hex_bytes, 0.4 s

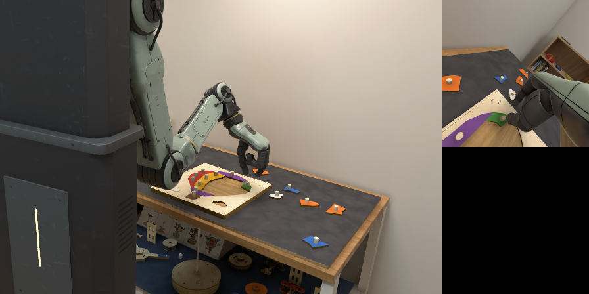R 137 496 1250, 0 100 0, 95 0 -30, 8, tips 19 37 148, 21 76 150, 8 53 90, -13 49 79. Base. Camera 579, 2 32 95, 100 -8 0

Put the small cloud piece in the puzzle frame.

810BAF8A28157F1AB3EE6800800800800800800800800800800800800800800800
